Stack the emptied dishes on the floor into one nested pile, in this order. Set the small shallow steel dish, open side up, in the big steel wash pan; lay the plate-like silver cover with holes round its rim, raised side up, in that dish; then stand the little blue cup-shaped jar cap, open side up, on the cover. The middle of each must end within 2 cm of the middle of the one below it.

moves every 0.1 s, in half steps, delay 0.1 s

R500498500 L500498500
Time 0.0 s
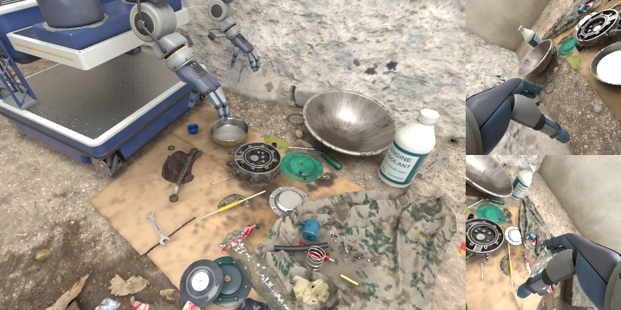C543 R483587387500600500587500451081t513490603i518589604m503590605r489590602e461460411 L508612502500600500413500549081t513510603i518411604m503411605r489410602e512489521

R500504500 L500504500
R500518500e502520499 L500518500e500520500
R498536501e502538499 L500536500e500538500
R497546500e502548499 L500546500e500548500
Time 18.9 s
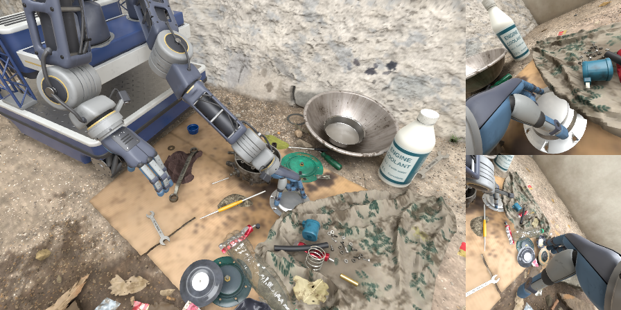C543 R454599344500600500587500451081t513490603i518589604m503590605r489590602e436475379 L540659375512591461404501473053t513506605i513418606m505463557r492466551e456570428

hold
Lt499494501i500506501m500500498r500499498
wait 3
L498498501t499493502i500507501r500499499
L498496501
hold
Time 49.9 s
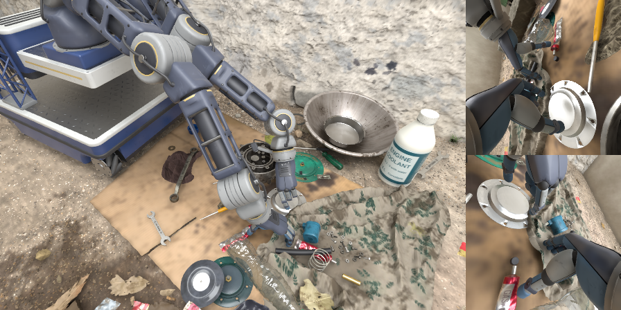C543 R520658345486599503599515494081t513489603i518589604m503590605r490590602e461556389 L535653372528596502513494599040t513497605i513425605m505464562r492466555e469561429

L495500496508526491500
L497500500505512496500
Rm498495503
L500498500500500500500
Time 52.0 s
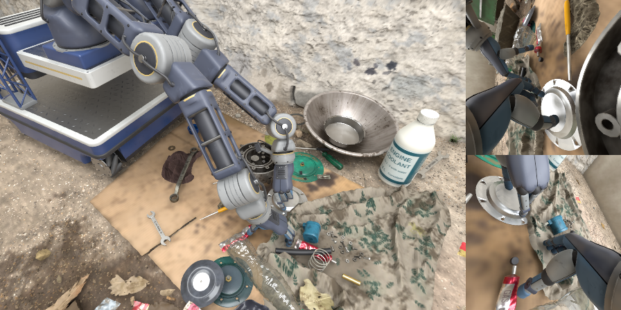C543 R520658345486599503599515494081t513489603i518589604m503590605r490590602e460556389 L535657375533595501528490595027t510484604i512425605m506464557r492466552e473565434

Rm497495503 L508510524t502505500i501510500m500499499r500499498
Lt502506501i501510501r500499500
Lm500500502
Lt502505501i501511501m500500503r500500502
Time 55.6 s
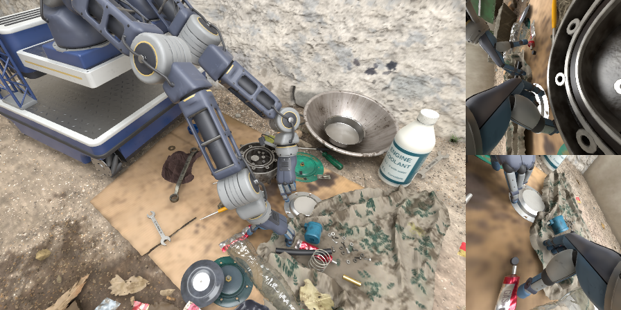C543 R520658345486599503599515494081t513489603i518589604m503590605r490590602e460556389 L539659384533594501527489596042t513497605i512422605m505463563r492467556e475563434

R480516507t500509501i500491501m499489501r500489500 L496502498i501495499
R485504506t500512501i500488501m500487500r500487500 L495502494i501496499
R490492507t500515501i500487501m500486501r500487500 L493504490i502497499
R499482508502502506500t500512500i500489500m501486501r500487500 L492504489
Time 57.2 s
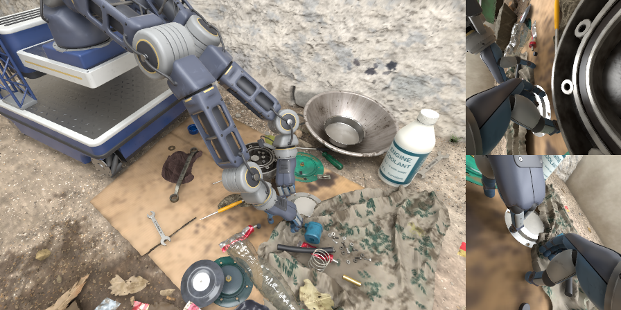C543 R530659355503600503599498485045t513511605i517567605m503569605r489569602e463552390 L538659382533594501527489596039t513496605i513426605m505463563r492467556e474563434

Ri501503500 Li502492500
R497504502
R497504502500500500500
Ri501503500
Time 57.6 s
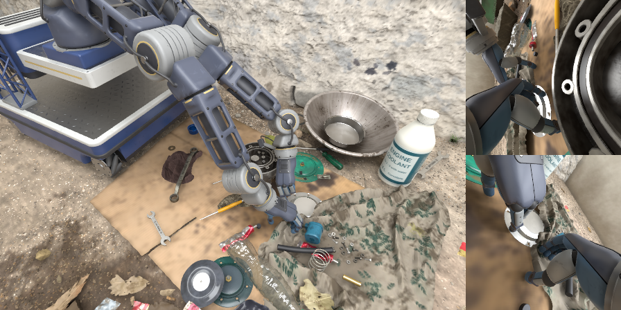C543 R531660355503600503599498484045t513510605i518567605m503569605r489569602e462553390 L538659382533594501527490596039t513496605i513426606m505463563r492467556e475563434

Ri500504500 Li501491499
L497500500
L500480500i501491498
Rt499499500 L504468502500494503500
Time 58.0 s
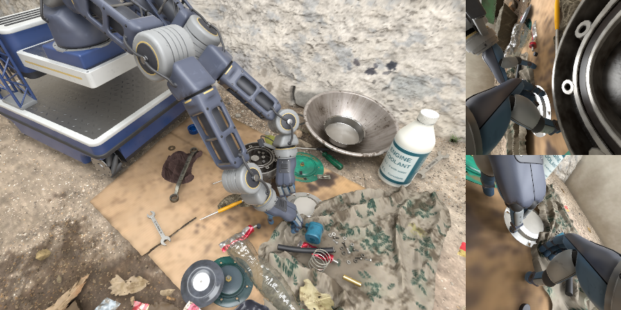C543 R531660355503600503599497484046t513510605i518569605m503569605r489569602e462553390 L538659382533595501528489596041t513496605i513422606m505463563r492467556e474563434

L508472501495480506500i500500499
L510486503492470509500i499505501
Ri501502501 L510492503490466510500i499506501
L511494504488466511500i499505501
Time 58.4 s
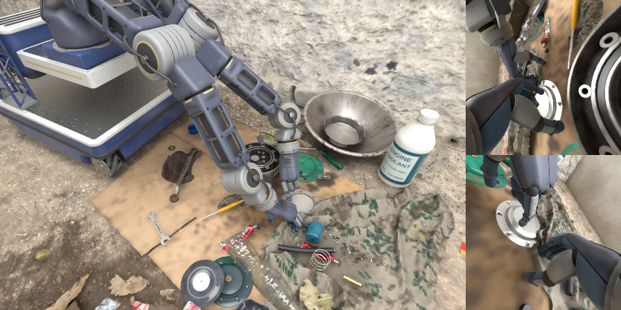C543 R531660355503600503599497484046t513510605i518569605m503569605r489569602e462553390 L540654382528596502513494599042t513497605i513421605m505463563r492467556e473558431

L512496506488466511500i500503500
L514496505488466511500
Ri500502500 L514496505488466511500
L512498506487466510500
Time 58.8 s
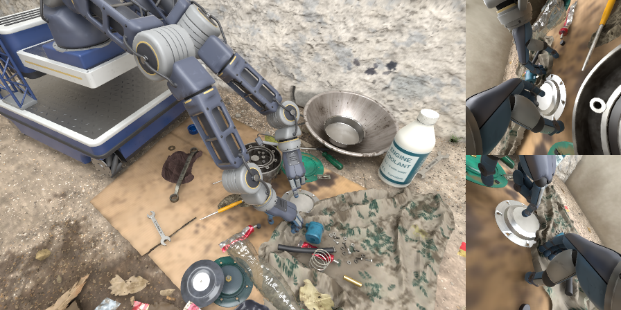C543 R531660355503600503599497484046t513510605i518569606m503569605r489569602e462553390 L542654383519598500488503599040t513496605i513425605m505463563r492467556e474556430

L512498506487464510500
L511498504492470509500
Ri500502499 L507496502496484505500
hold
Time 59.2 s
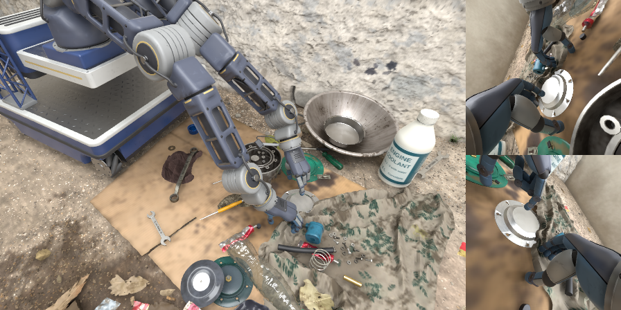C543 R531660355503600503599497484046t513510605i518569606m503569605r489569602e462553390 L544654384513599496465508593040t513496605i513425605m505463563r492467556e475554430

hold
hold
Ri500501500
Lt505497501i500496499m500500501
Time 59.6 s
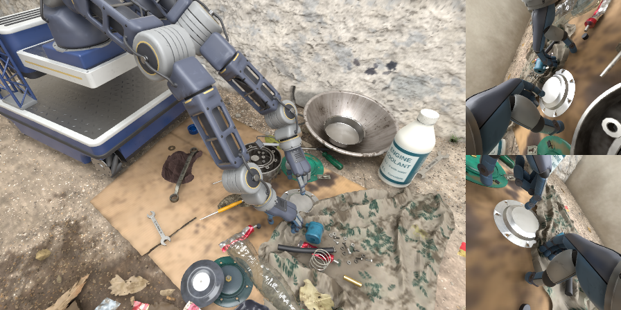C543 R531660355503600503599497484046t512510604i518569605m503569605r489569602e462553390 L544653384513599496464508593040t513496605i513425605m505463563r492467556e476554430

Lt528482499i502484497m499499515r500500507
Lt545460487i505474491m498472540r498491530
Ri500501501m500499500 Lt541442472i507464481m498427534r495454544
Lt512437461i507472482m499413505r493419522
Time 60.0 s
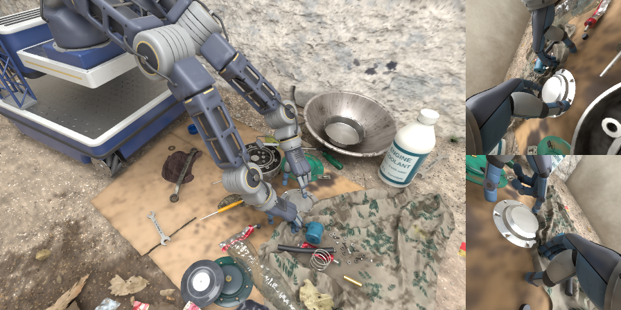C543 R531660355503600503599497484046t512510604i518569605m503569605r489569602e463553390 L544653384513599496464508593031t550472600i516405600m504452594r491465576e476554430

Rt500499500 Lt489452468i505483487m500436483r495422494
Lt487476484i503494494m501480489r499461487
Li501500499m501498498r501488492
Lt496502505i501507507m500527515r501508506
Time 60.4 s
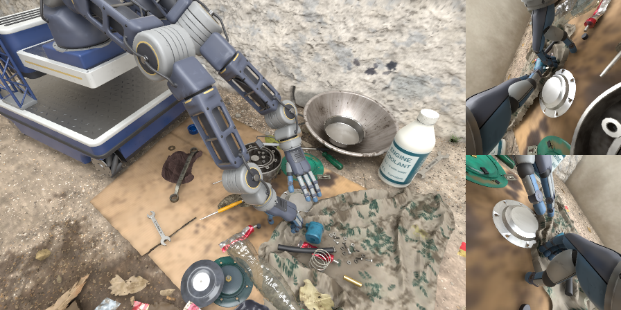C543 R531660355503600503599497484046t512510604i518568606m503568605r489569602e462553390 L544653384513599496464508593025t552416564i522382584m504376591r485384587e476554430

Rt500499500 Lt491509512i502515512m500569507r503549514
Lt484514513i502519514m501585472r505581490
Lt480514509i501519511m501559450r505570456
Lt486510505m501521457r503535450
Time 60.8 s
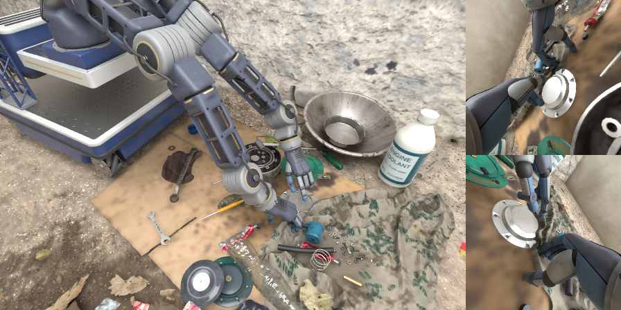C543 R531660355503600503599497484046t512510604i518568606m503568605r489569602e462553390 L544653384513599496464508593000t538426577i524399597m504459585r490451592e476554430

Lt492504501
Lt498502500i500502501m500499494
Ri501501499 Lt500502500r500499497
R497506502500500503500 L501506512t500502500m500500499e497510502
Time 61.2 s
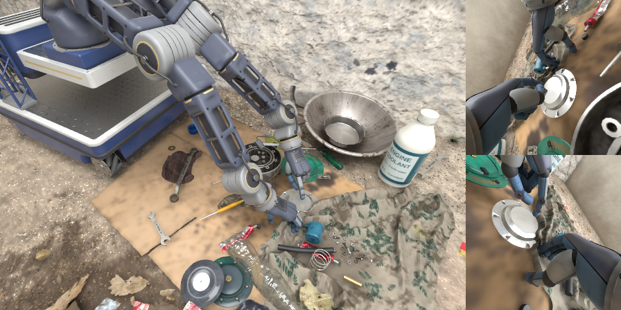C543 R531660355503600503599497484046t512510604i518568606m503568605r489569602e462553390 L544653384513599496464508593000t528433579i524407602m505466554r492469550e476554430

R495508504502500506500 L504516532r500500499e500516507
R494510505502500509500m500501500 L505520534
R491512504502500509500 L504520519
R488516507502500509500i500501501 L499518506
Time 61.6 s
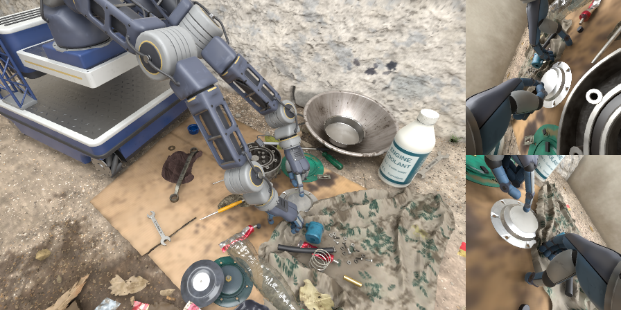C543 R531660355500600503599501484046t512509604i518569604m503568604r489569602e463554391 L545657389513599496464508593000t527434579i524408602m505466554r492468549e476556432

R486518508501500512500t500501500 L495514504
R486520508 L494512505
Rm500500502 L492514509
Ri500501501m500501502 L494514515
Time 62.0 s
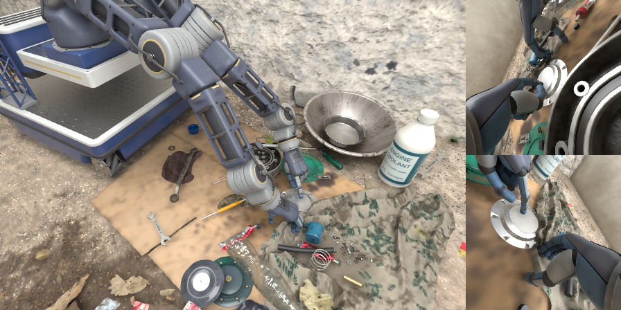C543 R531660355497600504599503484046t512510604i518568605m503568604r489569602e464555393 L545659390513599495464509593000t527434579i523405601m505466554r492468549e476559433

L496512521i502504502
L499508526503500500500i502505502
L500506527
Ri500503501m500503502 L502504529i500509504
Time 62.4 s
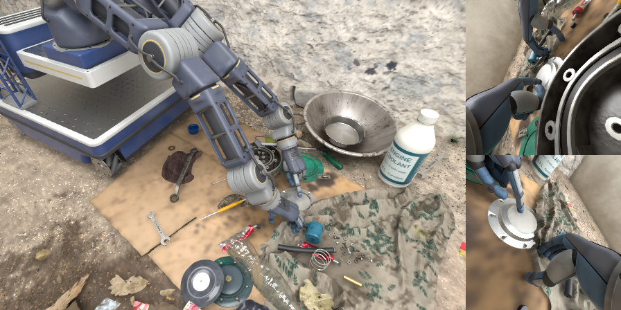C543 R531660355498600504599503484045t512510604i518567605m503567605r489569602e464555393 L544660393513599494465511593000t527434579i526399598m505466554r492468549e476559433

L502504529i499510505
L502504529i499512505
Ri500504501 L503504530i499512505
Rm501504502 L501506524i498514506
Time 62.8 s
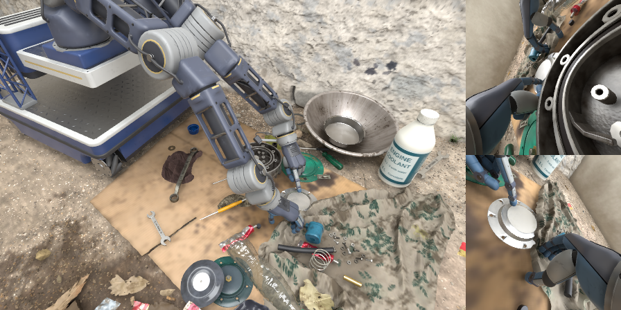C543 R531659355498600504599503485045t512510604i518567605m503567605r489569602e464555393 L545660398513599494465511593000t527434579i526400598m505466554r492468549e477558433

Li498515506
Li499501501
Ri499505500m500505501 Li499500500
Li499500500
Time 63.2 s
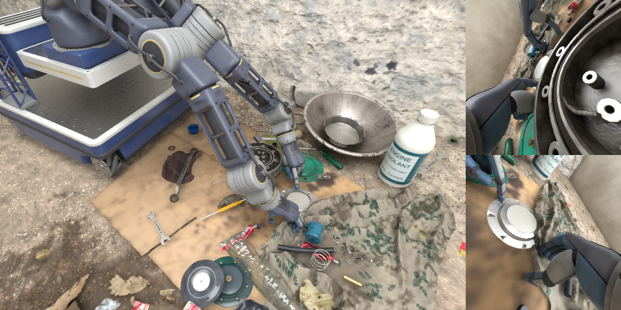C543 R531659355498600504599503484045t513510604i518567606m504567605r489569602e464554393 L545661401513599495464509593000t527434579i524411603m505466554r492468549e477559434

R482514509t500488500i499519499m500519500r500512500 L501482494i499500500
R482502509t500479499i499528496m501532498r500518500 L502458483i500499499e489474478
R484490505502500509500i499529494m501533497 L502452473500494503500i500498499
R487478500502500509500i500520492m501526495r500508500 L501462472496482505500i501497499
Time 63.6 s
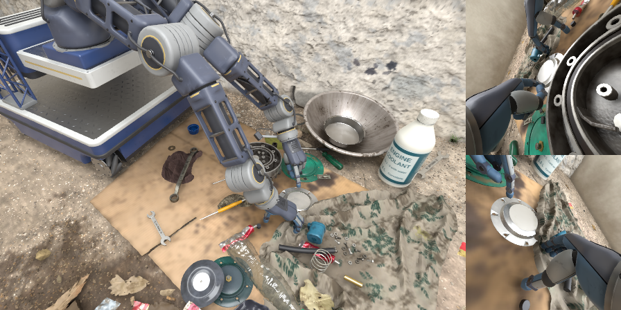C543 R529659356496600504599504484079t512495605i517587605m504587605r489583602e465552392 L545656398513599495464509593000t527434579i524410603m505466554r492468549e476556432

R484472489501496512500i500508495m500511496r500505500 L500474473493474508500
R473478480503494518500i501498501m499492502 L498486471493470510500
R468484474504492522500i501492505m499486504 L498490471492468513500
R467486472502492523500i501491505 L498490471491466512500
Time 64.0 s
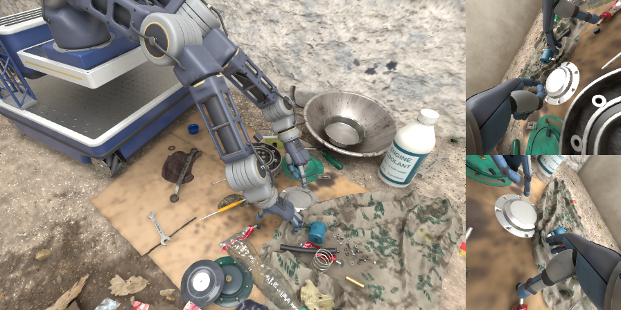C543 R525655353486599505598515488081t512489603i517597600m504599603r489590602e467548393 L545652392507600493446510584000t527434579i524407602m505466554r492468549e475550428

R469492476500494520500m500494501 L498490471491466512500
R476498481501494514500 L497492472493468510500
R482508489503496510500 L497492472493468510500
R490514497 L498492471491468512500
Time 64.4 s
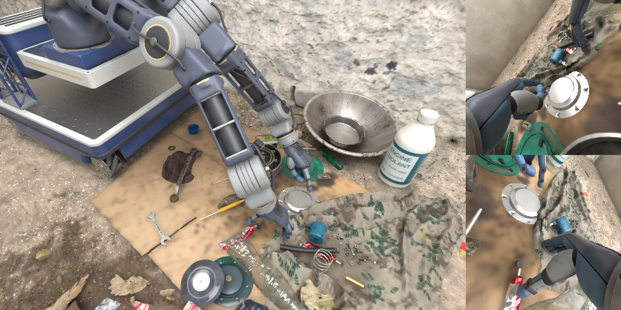C543 R519654348473596506596527493081t512489603i518590604m503591605r489590602e466551393 L544650386501599488427509567000t527434579i524407602m505466554r492468549e475547427

R496516501 L500494473491466512500
R496514501m500498501 L499498476491466512500
R492514503m500497501 L498500481490468507500
R491516504 L500500487488468504500
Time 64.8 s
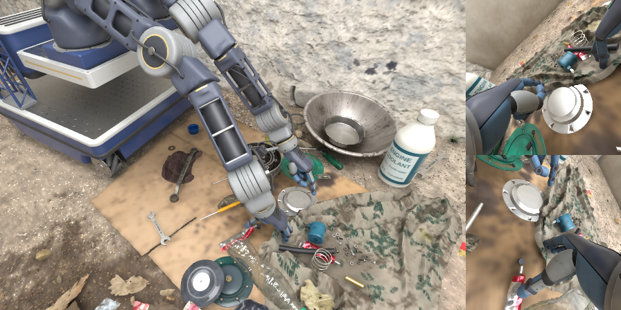C543 R518656348473596506596528493081t512489603i518589604m504592604r489590602e463555392 L544650380496598481412505546000t527434579i524407602m505466554r492468549e476545428

R489516506500500503500m499496501 L500504487488468504500
R486516505m499497502 L502506489486468505500
L502504489485468504500
L502504489487466502500
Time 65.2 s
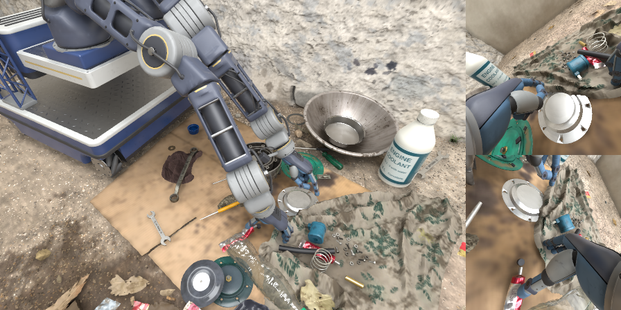C543 R519657348474597505596526493081t512489603i518589604m504590604r489590602e463555392 L544651377498596471403506524000t527434579i524407602m505466554r492468549e472549426

L502506489487466502500
Rm498498503 L503506490487468502500
L502504489487468502500
L500504490487466502500
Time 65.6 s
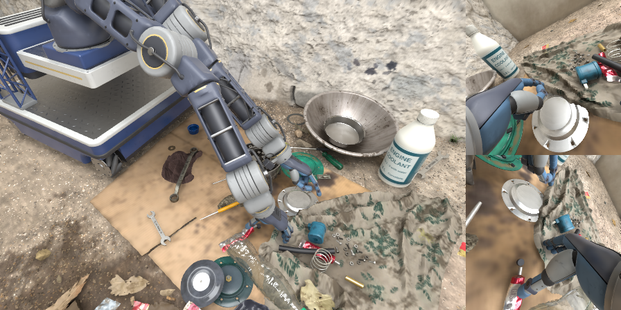C543 R519657348475597504596525493081t512489603i518589604m504589605r489590602e463555392 L545652375505593462400504499000t527434579i524407602m505466554r492468549e466555425

Rr500501500 L500506490485466504500
Rm498499502 L502506489486468505500
L501504492490476503500
Rm497500502 L500500497
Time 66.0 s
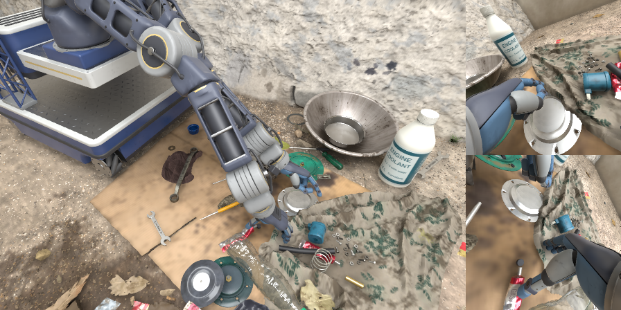C543 R519657348475597504597525494081t512489603i518589604m504589605r490590602e463555392 L546653372511589455403500475000t527434579i524407602m505466554r492468549e463563427

hold
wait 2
Rm497501502 Lt500502503i499501500
Rr500500499 Lt499515515i496501501m500500502r500500501
Rm497501501 L500498500t495538525i492502501m500499504r500499502
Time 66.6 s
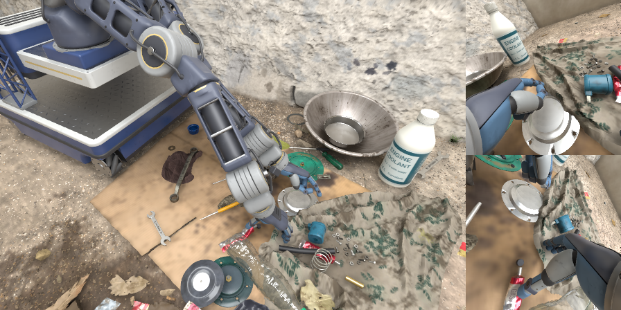C543 R519656348475597504597525494081t512489603i518589604m504589606r490591602e463555392 L546654372513588455404500473000t527435580i524408602m505466554r492468549e463564428

Lt490558523i492503502m500498507r500499504
Rm496502501 Lt488555511i493503501m501498506r500499504
Rm496502501r500500501 Lt489543499r500499504
Lm500499502r500499503
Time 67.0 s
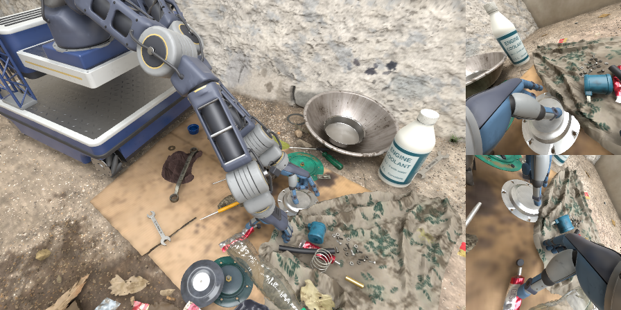C543 R519657348475597505597525494081t512489603i518589604m504589606r490590601e464555392 L546654372513588455404500473037t519487607i515410604m505465560r492468553e463564428

Rm496503501 Li499500500m500499501
hold
Rm496503500r500499500
hold
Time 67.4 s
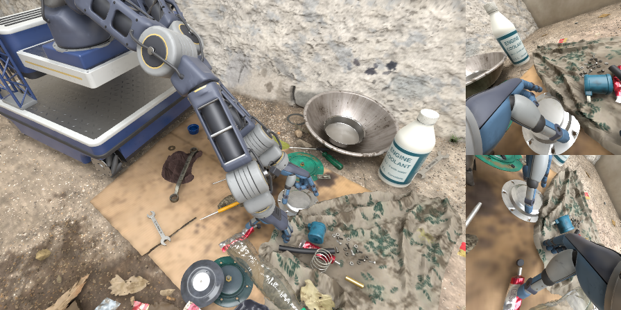C543 R519657348475597505597525494081t512489603i518589604m503589605r490590602e464555392 L546654372513588455404500473061t512510603i513411604m505464562r492467556e463564428

hold
Rm497503501
hold
Rm497504501
hold
hold
hold
hold
hold
hold
Rm496505501
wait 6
Rm496506500
hold
hold
Rr499499500
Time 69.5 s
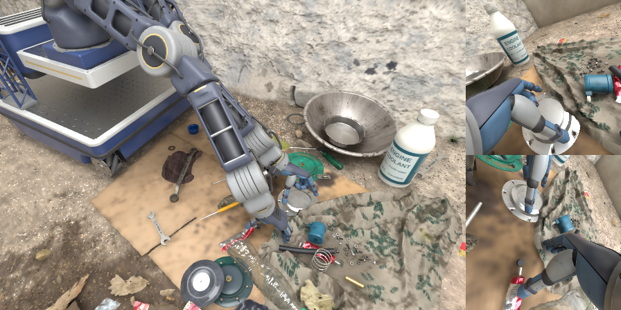C543 R519657348475597505597525494081t512489603i518589604m503589605r489590602e464555392 L546654372513588455404500473061t512510603i513411604m505464562r492467556e463564428

hold
Rm496506500
L500500500t500494501i499508501
Rm497507500 L499506506t500490498i499509499
L500512507t500491498i500508498
Rr501500500 L499514506t500492501i500506501
L500512503t500500501i500500499
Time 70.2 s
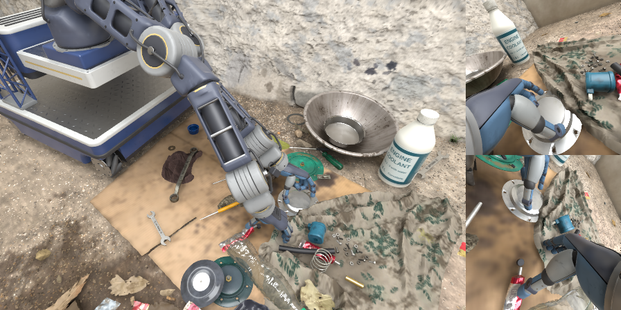C543 R519657348475597505597525494081t512489603i518589604m503589605r489590602e464555392 L546656373513588455404500473046t513501602i512421603m505464562r492467556e463566429

L500510500t498500499i500500499
L500510500i500499498
Rm496507499r500500501 L498508501t500498501i500502501
Lt501494502i500506501m500500499r500499498
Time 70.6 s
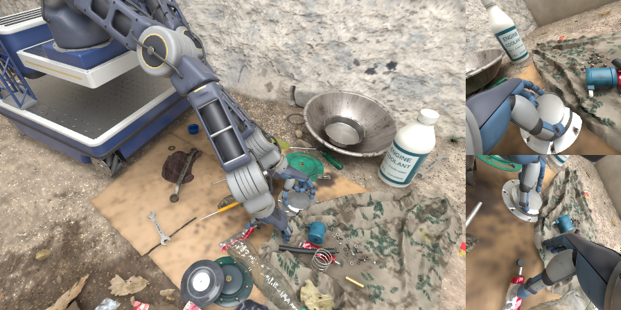C543 R519657348475597505597525494081t512489603i518589604m504589605r490590602e464555392 L546658373513588454404500473045t512500602i513421602m505464562r492467556e465569431

L498504501m500500497r500500498
Rm496507500 Lt500494500i500506500r500500497
Rr499499500 Lm500500497
L500504503
Lt500497500i500503500
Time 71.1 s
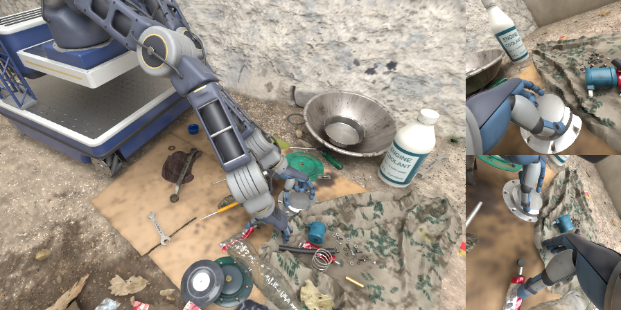C543 R519657348475597505597525494081t512489603i518589604m503590605r489590602e463555392 L546658373513588454404500473043t513499603i513423603m505463558r492466552e465569432

Rr500499500 L500500503t500499500i500501500m500500501
L501498502t502502501i500498502r500500501
L501498502t500504502i500498504
Rr500499500 L501500502i499497503
Lt498501501i499498501
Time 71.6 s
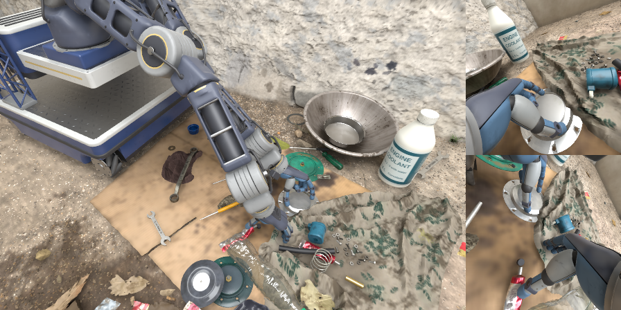C543 R519657348475597505597525494081t512489603i518589604m503590605r489590602e464555392 L546658373513588455404500473046t515501604i514422605m505463559r492466553e465569431

L500502500t500499500
Lt499498500
hold
Lt499498500i500501500
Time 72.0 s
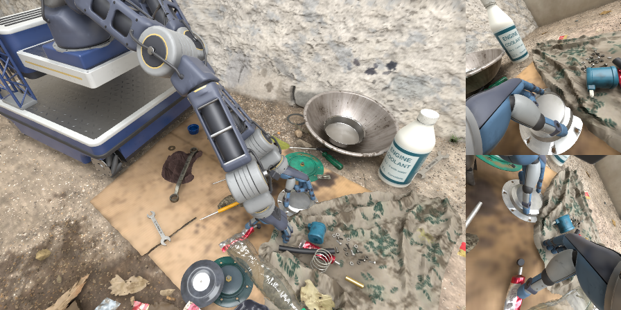C543 R519657348475597505597525494081t512489603i518589604m503590605r489590602e464555392 L546658373513588455404500473050t514503605i513419606m505463559r492466553e465570432

hold
Lt499493501i500505501m500500503r500500502
L500502503m500500502r500500501
L500504503i499506501m499500500
Lm500500498r500499499
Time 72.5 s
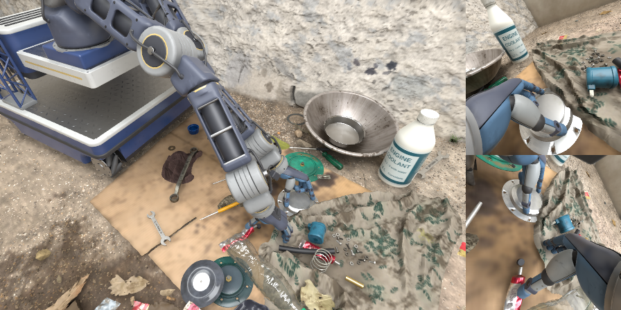C543 R519657348475597505597525494081t512489603i518589604m503590605r489590602e464555392 L546658373513588454404500473048t514502605i513419606m505464561r492466554e465570432

Rm496507501 L500506503
Lt499493501r500500499
Lr500500499
hold
Rm496508499
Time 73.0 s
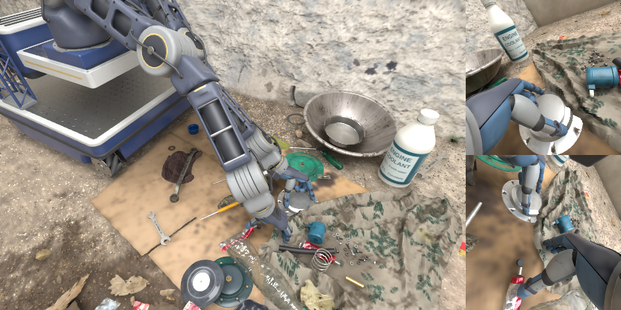C543 R519656348475597504597525494081t512489603i518589604m503589606r489590602e464555392 L546658373513588454404500473049t514502605i513419606m505464559r492466553e465570432

L500506503
hold
L498506504
Rm496508499
hold
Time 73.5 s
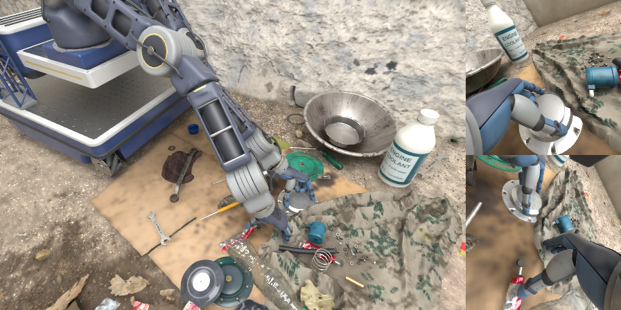C543 R519656348475597504597525494081t512489603i518589604m503589606r489590602e464555392 L546659373513588454404500473049t514503605i513419606m505464559r492466553e466570433

Rm496509498
L498504504
L498500504
Rm496508499 L500500503
L500498503
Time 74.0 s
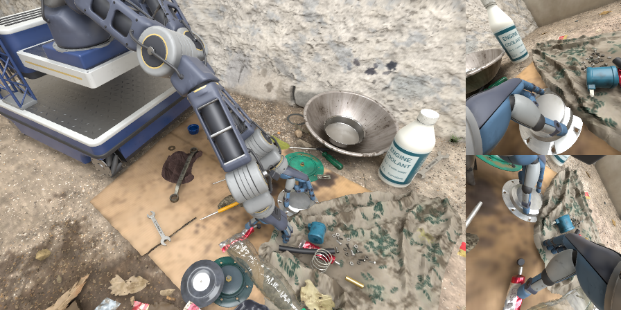C543 R519657348475597505597525494081t512489603i518589604m503590605r489590602e463555392 L546658373513588454404500473048t514502605i513419606m505464559r492466553e465570432

hold
hold
Rm496508500 L500500500
hold
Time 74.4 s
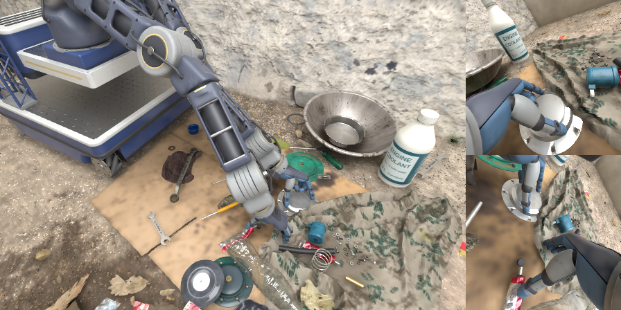C543 R519657348475597505597525494081t512489603i518589604m503590605r489590602e464555392 L546658373513588455404500473048t513502605i513419606m505464559r492466553e465569431

hold
Rr500500501 L501498502
L501496504
L502494506
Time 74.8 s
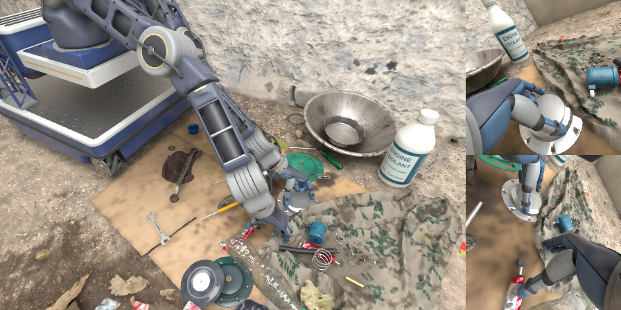C543 R519657348475597505597525494081t512489603i518589604m503590605r489591602e464555392 L546658373513588455404500473048t513502605i513419606m505464559r492466553e465569432

Rr500499500 L502494506t500493501i500507501
L503496508t500492501i500508501m500500499r500500499
L504496509t500492501
L503498510t499495500i500502500
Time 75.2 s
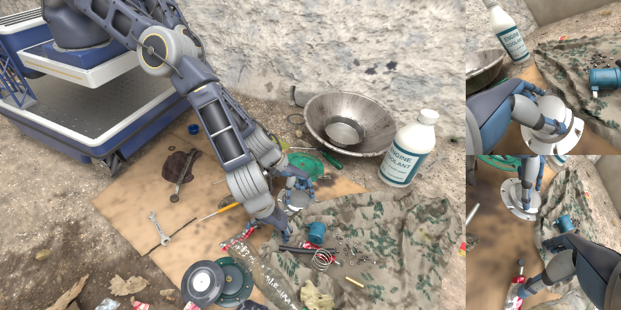C543 R519657348475597505597525494081t512489603i518589604m503590605r489590602e464555392 L546657375513588454404500473043t514499606i513424607m505464559r492466552e464567430

Rr500499500 L503498510i500501500
L504498512t498495500i500502500
L505496514t498493500i500504500
Rm496508500r500499500 L504496512t499492500i500505500
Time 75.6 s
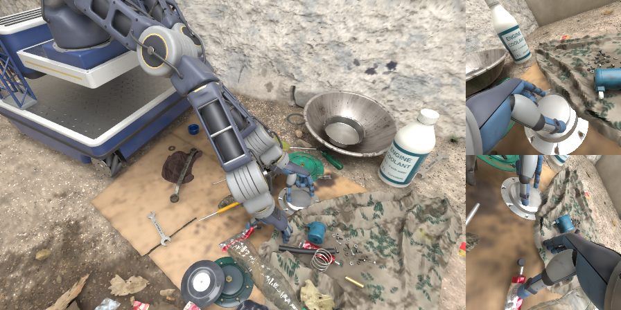C543 R519657348475597505597525494081t512489603i518589604m503590605r490590602e464555392 L547657377513588454404500472041t514498605i513425607m505464558r492466552e464566429

L504498512t499491499i500506500m500500499
L504498509t500492499i500505500r500500499
Rm496508500 L506498511t499492499i500506500
Lt500491500i500506500m500500499
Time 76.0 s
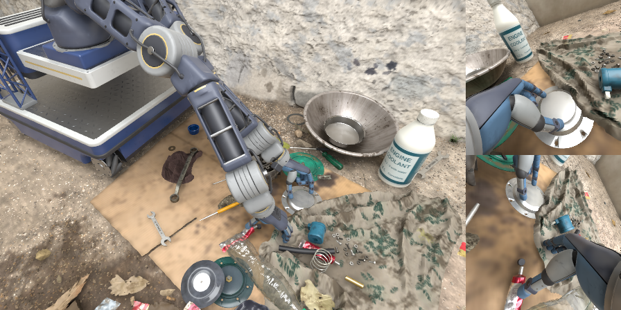C543 R519657348475597504597525494081t512489603i518589604m503590605r490590602e464555392 L548657379513588455404500473034t514494605i513430607m505464558r492466551e463565428

Lt500490500i500507500
L500498500t499500500i500497500
Lt499505500i499493500
Lm500500501r500500501
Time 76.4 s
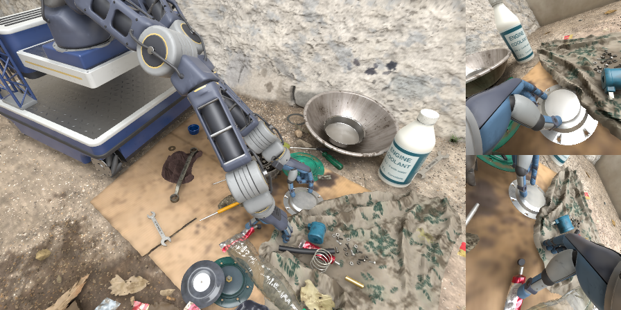C543 R519656348475597504597525494081t512489603i518589604m503589606r490590602e464555392 L548657380513588455404500473029t513489605i513433607m505464557r492466551e464564428

Rm496508499 Lt500502500i500497500
Lt500499500i500502500
Lt500497500i500503500
Lt500499500i500501500r500500499
